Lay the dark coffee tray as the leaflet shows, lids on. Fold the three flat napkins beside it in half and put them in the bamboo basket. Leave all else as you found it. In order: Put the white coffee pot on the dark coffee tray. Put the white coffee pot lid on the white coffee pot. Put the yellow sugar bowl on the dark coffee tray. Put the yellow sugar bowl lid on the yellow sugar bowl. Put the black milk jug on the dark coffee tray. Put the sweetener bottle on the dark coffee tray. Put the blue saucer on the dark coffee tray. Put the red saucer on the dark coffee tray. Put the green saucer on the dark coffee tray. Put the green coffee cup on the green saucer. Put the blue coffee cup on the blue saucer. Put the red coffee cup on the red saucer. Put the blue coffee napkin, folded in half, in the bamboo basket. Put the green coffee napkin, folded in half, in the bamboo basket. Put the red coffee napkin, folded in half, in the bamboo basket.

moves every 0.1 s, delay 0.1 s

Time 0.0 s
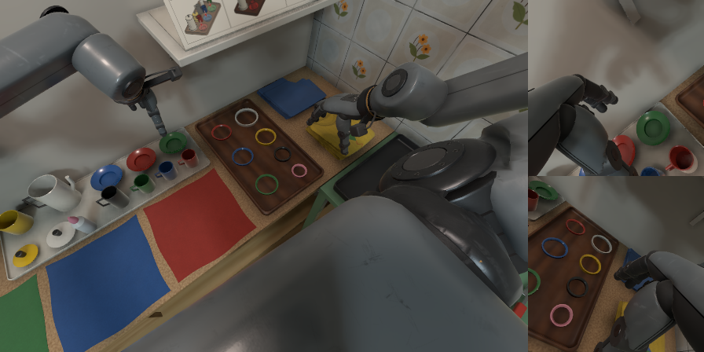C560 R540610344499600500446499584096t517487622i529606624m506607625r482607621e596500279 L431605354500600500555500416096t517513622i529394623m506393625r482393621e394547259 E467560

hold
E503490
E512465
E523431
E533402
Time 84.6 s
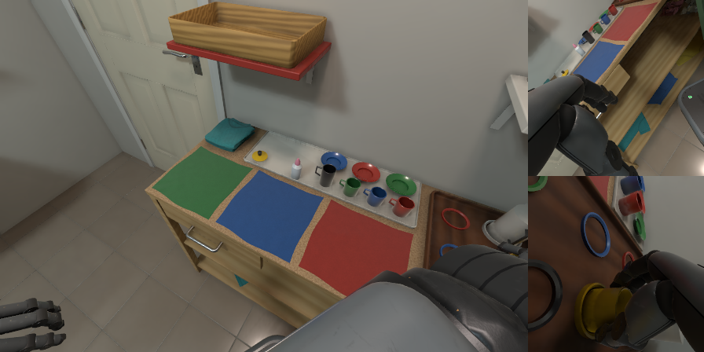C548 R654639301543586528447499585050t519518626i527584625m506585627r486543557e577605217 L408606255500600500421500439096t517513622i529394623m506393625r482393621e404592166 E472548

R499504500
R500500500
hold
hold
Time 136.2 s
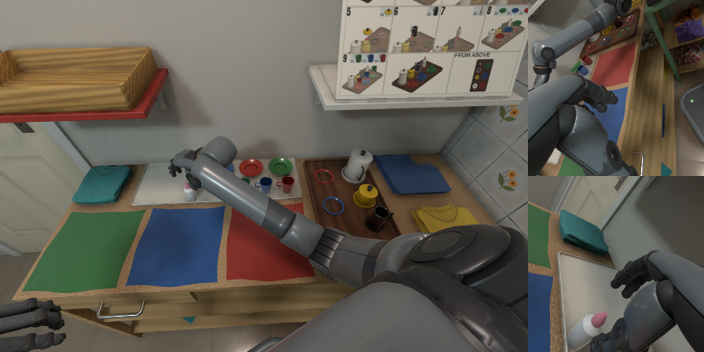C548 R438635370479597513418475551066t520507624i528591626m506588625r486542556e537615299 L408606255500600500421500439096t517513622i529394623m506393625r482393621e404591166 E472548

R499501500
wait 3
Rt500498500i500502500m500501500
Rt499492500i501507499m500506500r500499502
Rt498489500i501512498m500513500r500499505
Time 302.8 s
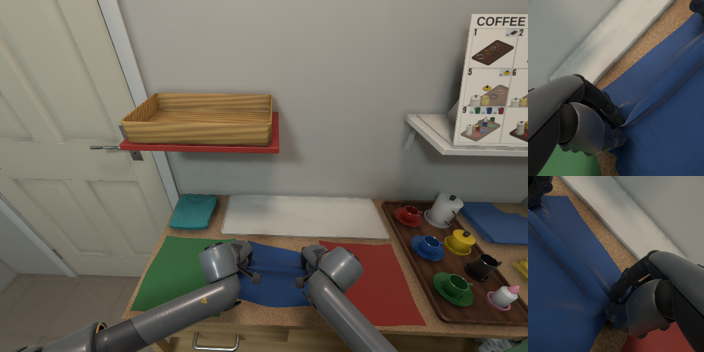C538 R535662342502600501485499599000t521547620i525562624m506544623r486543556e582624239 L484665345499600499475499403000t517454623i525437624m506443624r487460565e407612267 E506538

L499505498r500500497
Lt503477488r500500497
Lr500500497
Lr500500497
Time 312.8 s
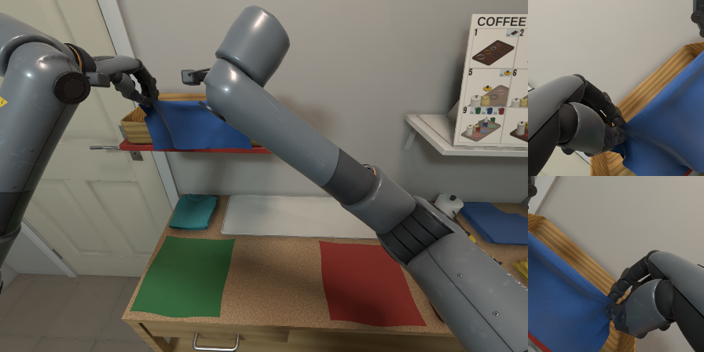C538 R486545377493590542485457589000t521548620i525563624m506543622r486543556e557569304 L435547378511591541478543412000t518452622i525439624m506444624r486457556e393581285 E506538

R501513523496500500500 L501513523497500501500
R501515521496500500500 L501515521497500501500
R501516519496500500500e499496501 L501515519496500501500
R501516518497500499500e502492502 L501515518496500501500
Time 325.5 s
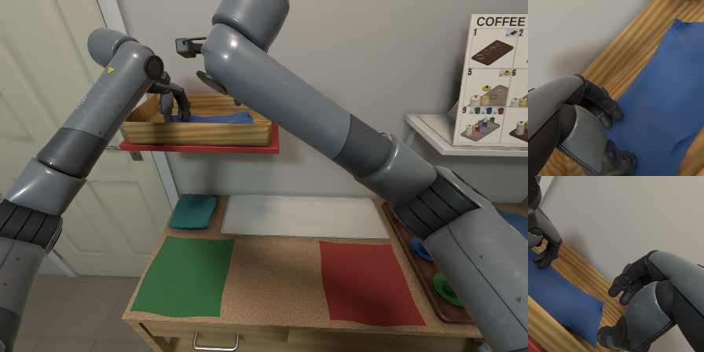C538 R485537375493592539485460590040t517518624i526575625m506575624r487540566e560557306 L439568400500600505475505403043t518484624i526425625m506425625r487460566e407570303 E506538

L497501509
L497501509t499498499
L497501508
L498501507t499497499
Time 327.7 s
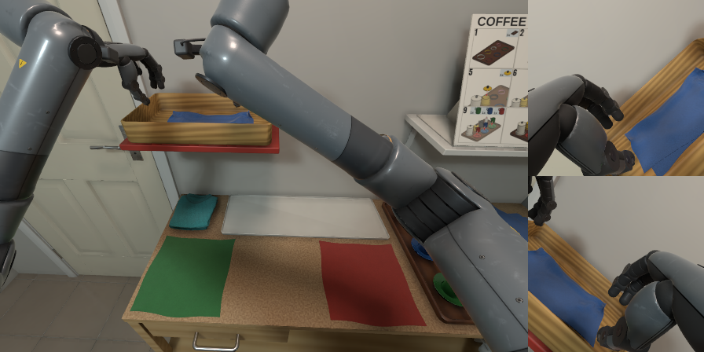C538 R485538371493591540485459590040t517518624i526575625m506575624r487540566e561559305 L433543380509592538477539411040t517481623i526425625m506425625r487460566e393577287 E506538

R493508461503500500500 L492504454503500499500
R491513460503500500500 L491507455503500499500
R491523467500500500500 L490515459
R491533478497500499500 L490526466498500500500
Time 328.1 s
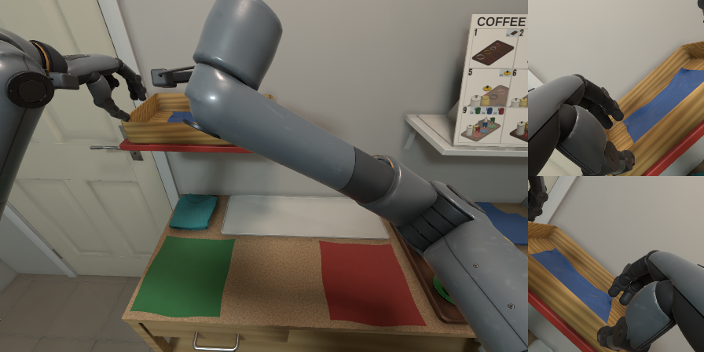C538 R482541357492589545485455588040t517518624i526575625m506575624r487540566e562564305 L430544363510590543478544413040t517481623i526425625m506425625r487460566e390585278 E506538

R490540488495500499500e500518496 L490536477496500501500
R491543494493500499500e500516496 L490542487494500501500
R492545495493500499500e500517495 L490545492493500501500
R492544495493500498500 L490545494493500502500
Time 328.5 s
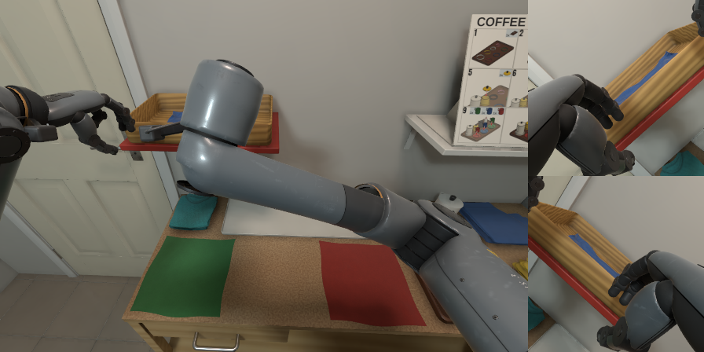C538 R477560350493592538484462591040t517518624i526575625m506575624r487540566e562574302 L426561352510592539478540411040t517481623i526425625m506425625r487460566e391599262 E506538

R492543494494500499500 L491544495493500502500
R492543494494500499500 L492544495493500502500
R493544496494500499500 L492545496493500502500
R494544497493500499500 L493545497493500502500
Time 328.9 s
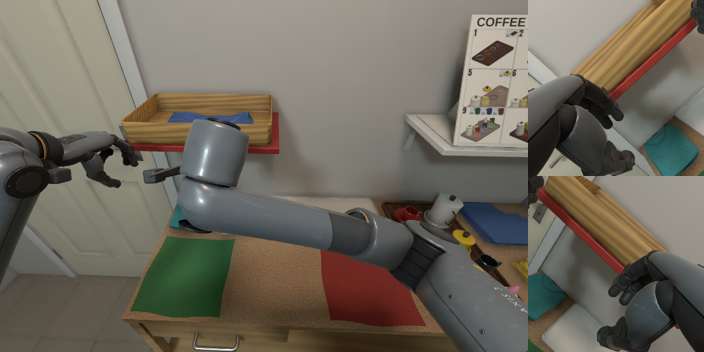C538 R474577348495595530484469594040t517518624i526575625m506575624r487540566e562580300 L422578350507595531477532408040t517481623i526425625m506425625r487460566e392604254 E506538

R494544497493500499500e500514494 L494544498493500502500
R494544496494500498500 L495545498493500502500
R495544497494500498500 L495545498494500502500
R495544497494500499500 L495546498494500502500
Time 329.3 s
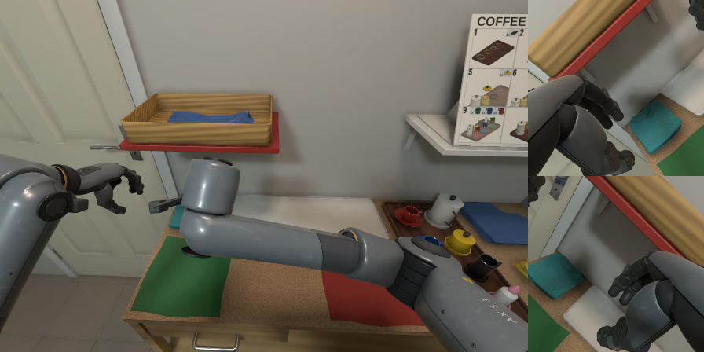C538 R471598346498598520483480597040t517518624i526575625m506575624r487540566e561588296 L419599348504598520476520405040t517481623i526425625m506425625r487460566e394608243 E506538

R495544497494500499500 L495545499494500502500
R495544497494500499500e498511493 L496544499494500502500
R495544497494500499500e497510494 L496545498493500503500
R496544498494500499500e496511493 L495545498493500503500
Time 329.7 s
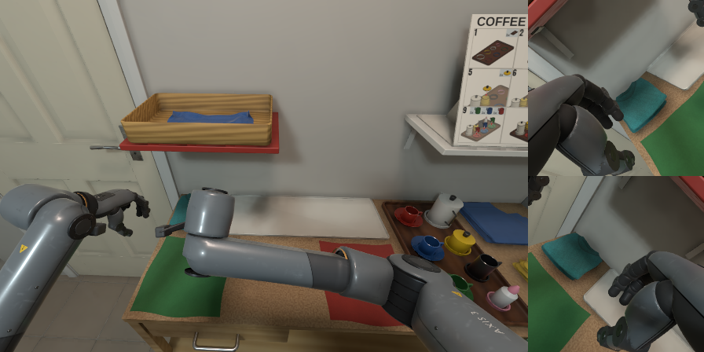C538 R469615345499599512483488598040t517518624i526575625m506575624r487540566e560593294 L417617347502599512475512404040t517481623i526425625m506425625r487460566e396610239 E506538

R496544498494500499500e495511493 L496545499494500502500
R496544497495500499500e494511493 L496545499495499502500
R497543498497500499500e495511492 L497544499496499501500
R499542499498500500500e496511492 L499543499
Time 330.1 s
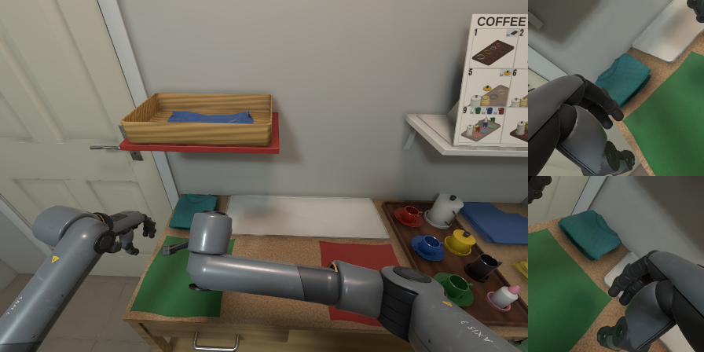C538 R467637344502600502483498599040t517518624i526575625m506575624r487540566e557599290 L414639346498600501476501403040t517481623i526425625m506425625r487460566e399612236 E506538

R499538499e497509492 L500539500
R500532499e498508493 L500532500
R501523500e498506495 L500523500
R501517500e499505497 L500517500
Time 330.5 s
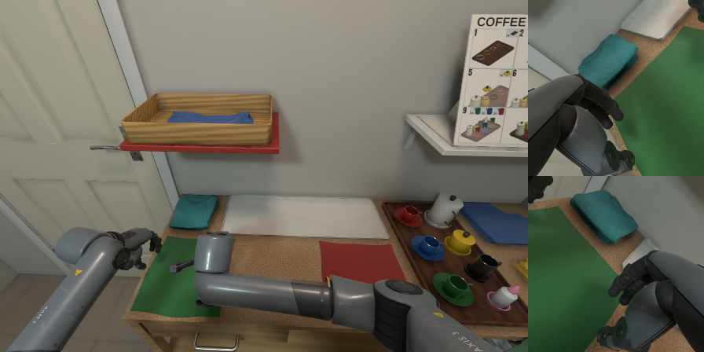C538 R467653344502600501483499598040t517518624i526575625m506575624r487540566e556602287 L414655346498600500476500403040t517481623i526425625m506425625r487460566e402615234 E506538

R500509500 L500509500
R500503499 L501503500
hold
hold
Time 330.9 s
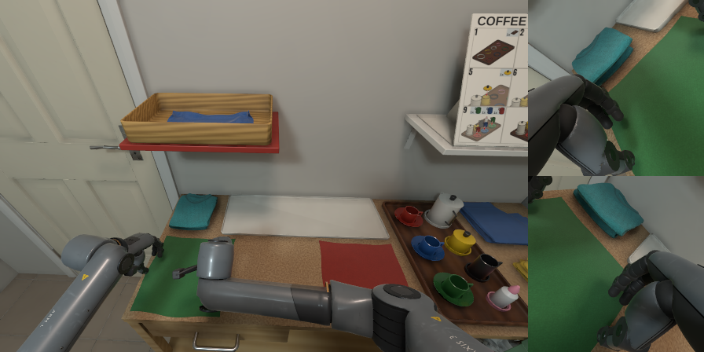C538 R467656344501600501483499599040t517518624i526575625m506575624r487540566e556603286 L414658346498600501476500403040t517481623i526425625m506425625r487460566e402615234 E506538

hold
R500502501 L500502500
R499506501 L500506500
R499509500 L500508500
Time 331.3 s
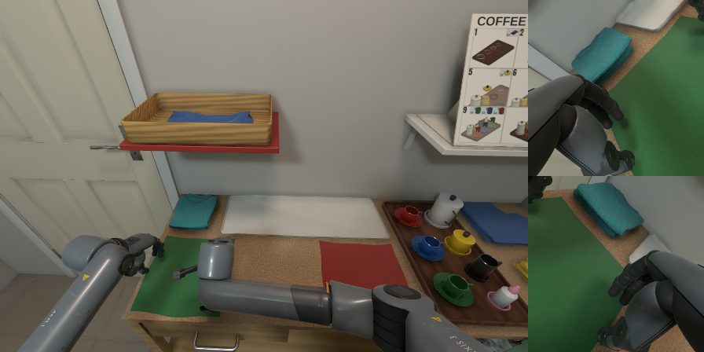C538 R467656344501600501483499598040t517518624i526575625m506575624r487540566e556603286 L414659346498600501476500403040t517481623i526425625m506425625r487460566e402615234 E506538

R499510500 L500509500
R499509500 L500508500
R499509500 L500508500
R500508500 L500507500
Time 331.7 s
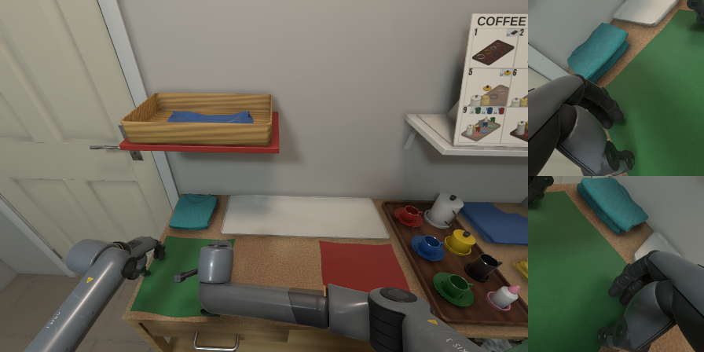C538 R466661344501600501483499598040t517518624i526575625m506575624r487540566e555604286 L414662346498600501476500403040t517481623i526425625m506425625r487460566e403616234 E506538

R500506500 L500506500
R500505500 L500505500
R500504500 L500504500
R500504500 L500505500
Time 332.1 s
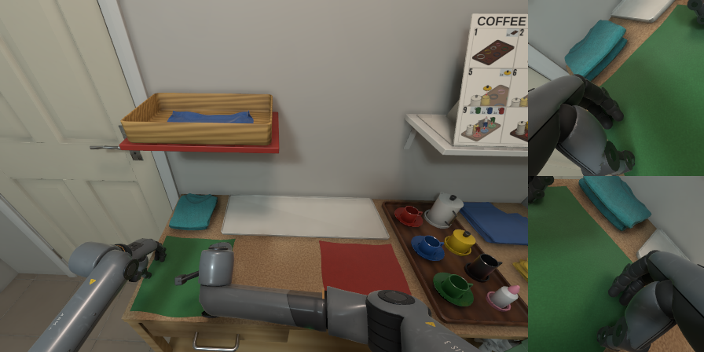C538 R466663344501600501483499598040t517518624i526575625m506575624r487540566e554604285 L414665347498600501476500403040t517482623i526425625m506425625r487460566e404616234 E506538

R500505500
L500506500
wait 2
Rt500505500i500496500m500497500 L500506500499501500500t500497500i500503500m500503500
Rt500506500i499495500m500495500 Lt500495500i500504500m500505500
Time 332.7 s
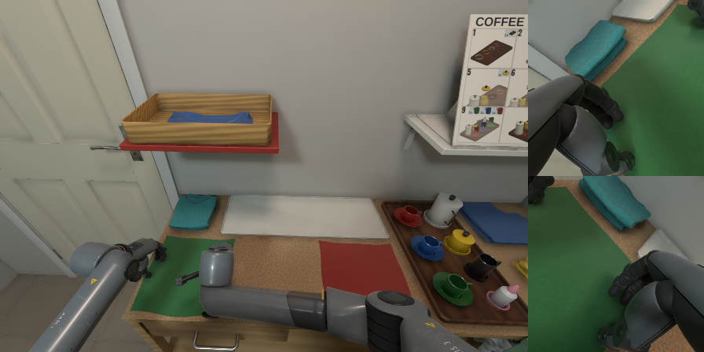C538 R466663345501600502483498598040t517518624i526575625m506575624r487540566e554605285 L414665347498600501476500403040t517482623i526426624m506425625r487460566e404616235 E506538

L500505499499500500500
Rt500506500i499494500m500495500 Lt500499500i500504500m500505500
Ri499493499m500495500 L499506499i500505500m500505500
Rt501506499m500495500 Lm500505500
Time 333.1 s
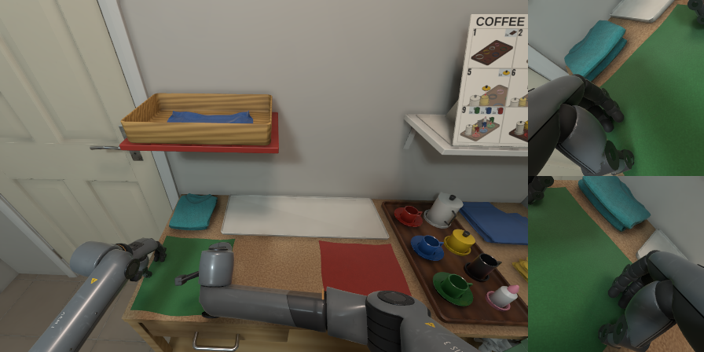C538 R466663345501600502483498598033t516522624i526574625m506569624r487540566e554605285 L414665347498600501476500403035t516481623i526427625m506431625r487460566e404616235 E506538

Rt501506499i499493499m500495500 Li499505500m500505500
R501504500t501506500i500495500m500495500 Li500501500m500505500
Rm500495500 Lm500505500
Rt501505500i500495500m500495500 Lm500505500
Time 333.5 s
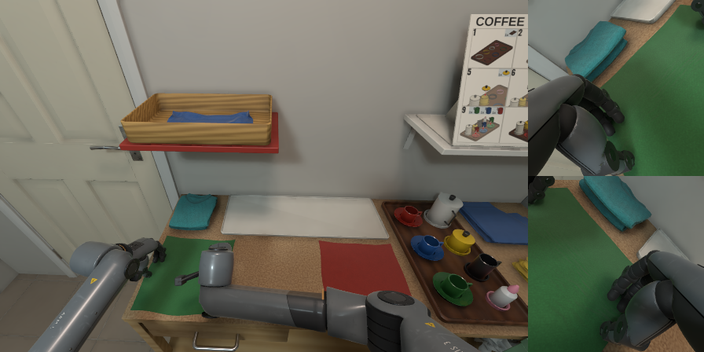C538 R466663344501600502482499598023t516526624i525569625m506563625r487540566e554605285 L414665347498600501476501403033t516482623i526428625m506437625r487460566e404616235 E506538

Rt501506500i499494500m500495500 Lm500505500
R501505501t500507499i499493499m500495500 Lm500505500
Rt500506499i500498499m500495500 Lm500505500
R501505499499501499500t500506500m500495500 Lm500505500
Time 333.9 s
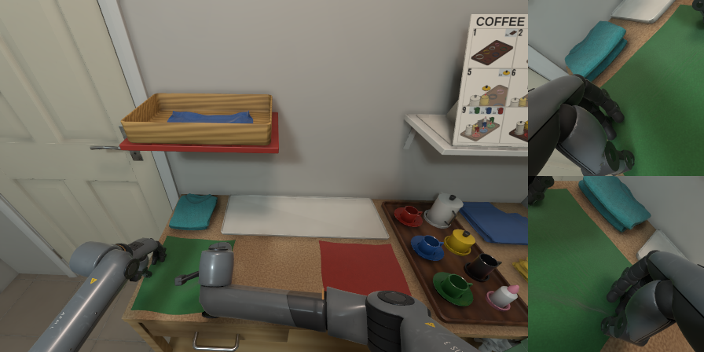C538 R466663345501600502482498598014t517531624i525567625m506557625r487540566e554605285 L414665347498600501476501403029t516481623i526427625m506443625r487460566e404616235 E506538

R501505499m500495500 Lm500506500
Rt500505500m500494500 Lm500506500
Rt501506500m500494500 Lt500498500m500501499
L499506498t501486498i499507499m500506497r500500499
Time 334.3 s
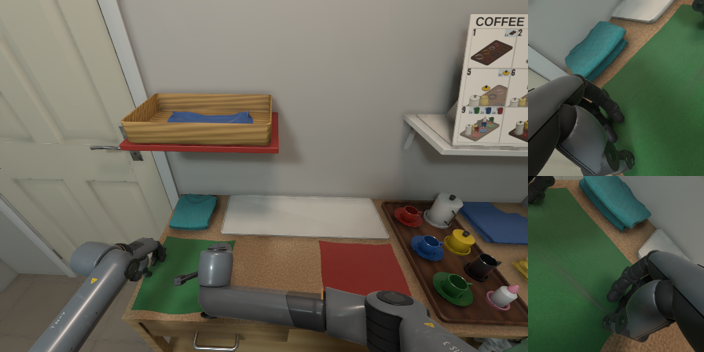C538 R466663344501600501483499599008t516535624i525567625m506551625r487540566e553605285 L414665348498600501475501403027t516481623i526428625m506448625r487460566e404616235 E506538

Rt502514496i499494499m500495497r500500499 Lt502475494i499512497m500510494r500500497
Rt503525490i499487497m500490494r500500497 Lt503470491i499517496m500513493
Rt505532485i499484495m500487491 Lt502478493i499516496m500510495r500500497
Rt504527487m500488493r500500497 Li499510498m500510496r500500497
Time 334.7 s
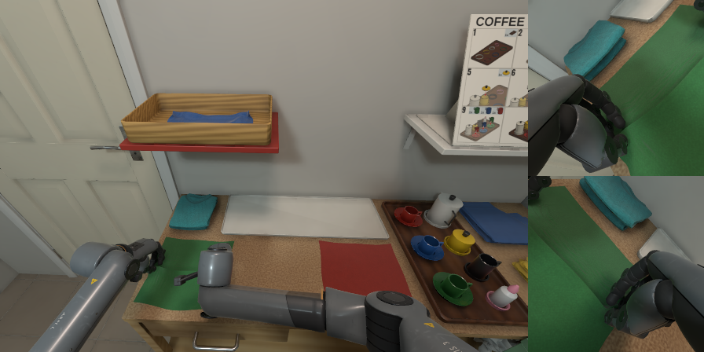C538 R466663344501600501483499599000t517544622i525559623m506547624r487540565e553605285 L414665347498600501476500403000t519458618i525440622m506456620r487459564e404616235 E506538

Rt503522489r500500497 Lt500493498i499507499m500507498
Lt500493498i499507498r500500497
Rr500500497 Lt500491497i499509498
Rr500500497 Li499509497r500499497
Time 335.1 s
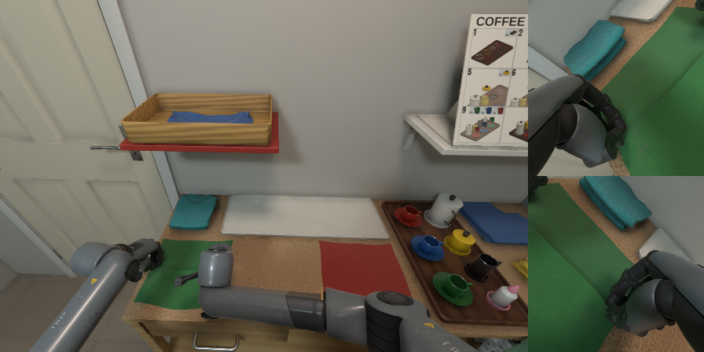C538 R466664344501600501483499599000t518546621i525558623m506542622r487540561e553605285 L414665347498600501476500403000t519453618i524443623m506462620r487459560e404616235 E506538

Lt501490496i499510497
Rr500501498 Lr500499498
R501502501r500501498 L499504499i499510496r500499498
R501500502 L499502499t501490495
R501498502i499491497r500501499 L499500499i499511496r500499499
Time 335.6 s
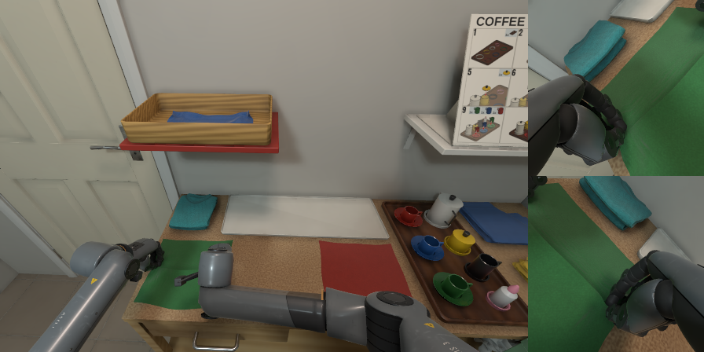C538 R466664344501600501483499599000t518546621i525559623m506542621r487541558e553605285 L414665347498600501476500403000t519452618i524443623m506462620r487458557e404616235 E506538

R500494501 L499496499
R499491500r500501499 L500492499
R499488499 L501488500
R500487500 L501487500
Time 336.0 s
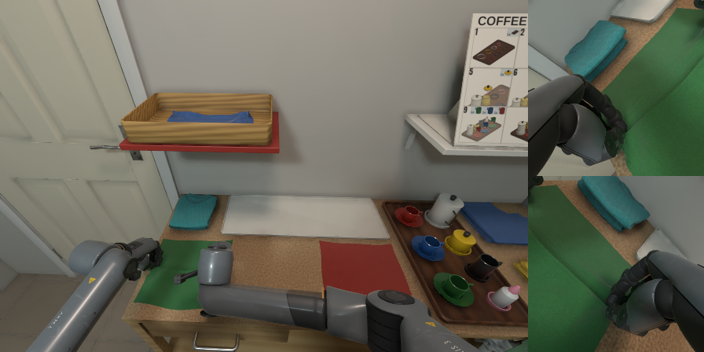C538 R466661344502600501483499599000t518547621i525559623m506542621r486542557e554604285 L414663346498600500476499403000t519452618i524444624m506462619r486457556e403616234 E506538

R500486500 L500486500
R500487500 L500487500t498511506i500499501m500491505r500503511
R500492500 L500492500t498509506i500502501
Lt498507505
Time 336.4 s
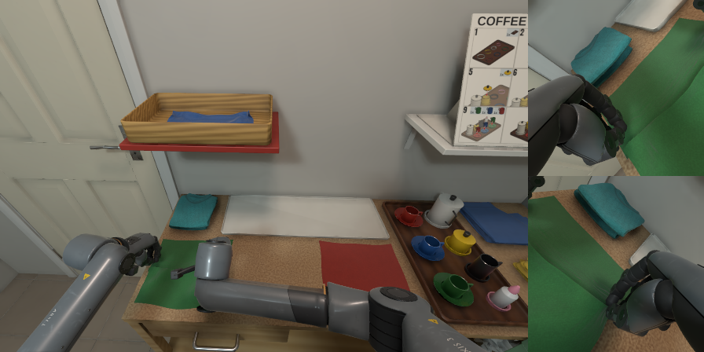C538 R466655344502600501483499599000t518547621i525559623m506541621r486543556e555603286 L414657346498600500476499403000t519454620i524442624m506460621r487460561e402615235 E506538

Lt498502502i499505500m500491503
L500500500t498503501
R500502500 L501501500t498507501i500500499m500489502
R500505500 L501502500t498517502i501489501m500481503
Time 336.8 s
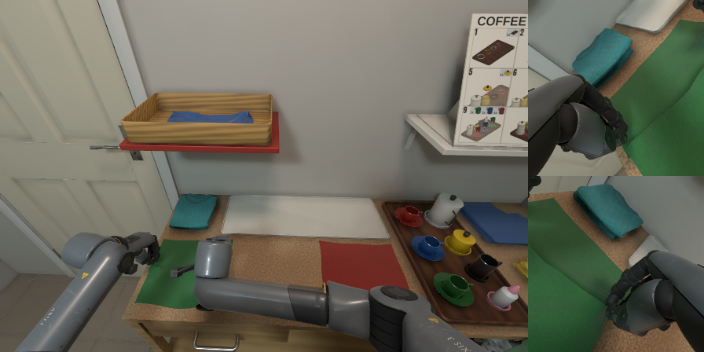C538 R466655344502600501483499599000t518547621i525559623m506541621r486543556e555603286 L414657346498600500476499403000t519456623i524444626m506453623r487460567e402615235 E506538

R500509499 L502503500t499523501i502482500m500472503
R500510499 L503503500t500522500i502480499m500481500
R500510500 L503503500m500486499
R500509500 L502503500
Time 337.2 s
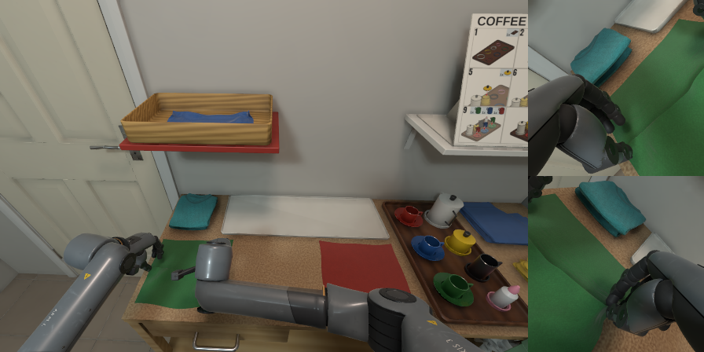C538 R466658344502600501483499599000t518547621i525559623m506541621r486543556e554604285 L415658346498600500475499403032t517477624i526429625m506428626r487460567e402615235 E506538

R500506500 Li500498500
L500501499
hold
hold
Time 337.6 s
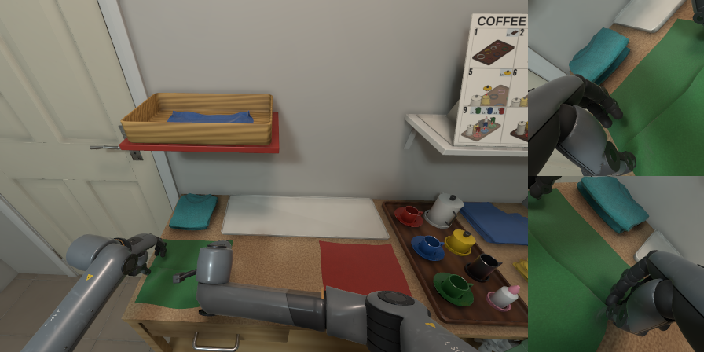C538 R466661344502600501483499599000t518547621i525559623m506541621r486543556e554605285 L416659346498600500476500403045t517484623i526422624m506423625r487460567e403615235 E506538

hold
Rt501514493i500495498m500499498r500500501
Rt499493500i501506501m500512502r500499505
Rt499476503i501516502m500530505r500497507
Rt499474503i502517502m500534505r500499506
Rt498472502i501513501m500524502r500500506
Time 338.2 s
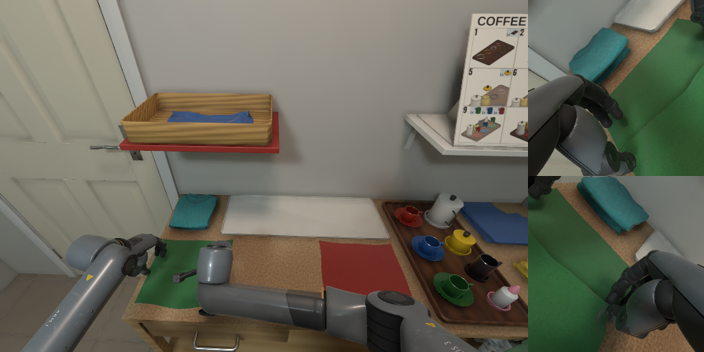C538 R466661344502600501483499599000t519542621i525565624m506552623r487541560e554605285 L416659346498600500476499403045t517484623i526422624m506423625r487460567e403615235 E506538

Rt499486500m500511499r500500504
Ri500501500
hold
hold
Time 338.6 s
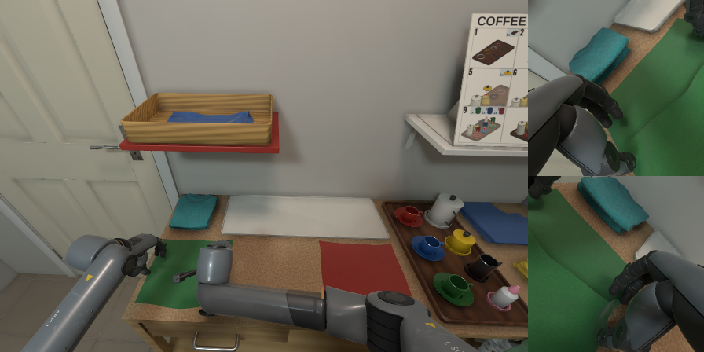C538 R466661344502600501483499599044t517517623i526578625m506577625r487540566e554605285 L416659346498600500476499403045t517484623i526422624m506423625r487460567e403615235 E506538

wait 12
L500501500
R499502501 L500504501
R497503502 L500507501
R496504503 L500509501
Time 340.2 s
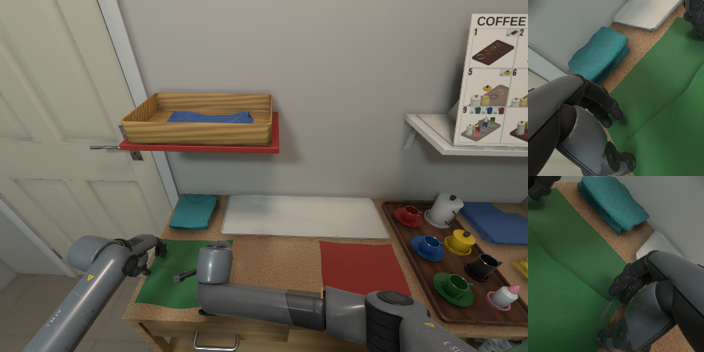C538 R465661345502600501483499599045t516516623i526577625m506577625r487540566e553605285 L415661347498600500476499403045t517484623i526422624m506423625r487460567e403615235 E506538

R497504503 L501510501
R497504502 L501509501
R497504502 L500508501
R499504501 L500506501
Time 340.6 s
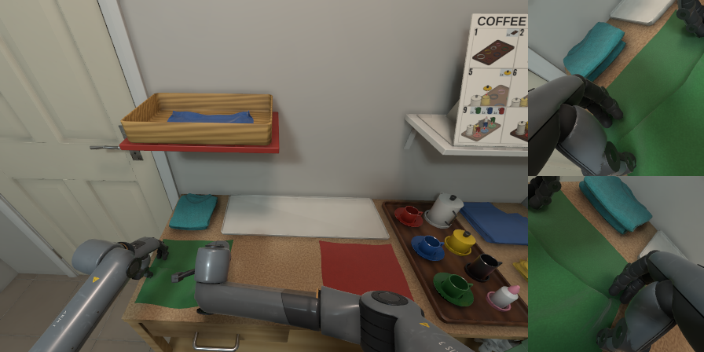C538 R464663346502600501483499599044t516516623i526577625m506576624r487540566e550604285 L416664347498600500476499403045t517484623i526422624m506423625r487460567e404616235 E506538

R500505500 L500505500
Rm500502501 L500507499
Lm500499500
hold
R500505500i500501500m500503501
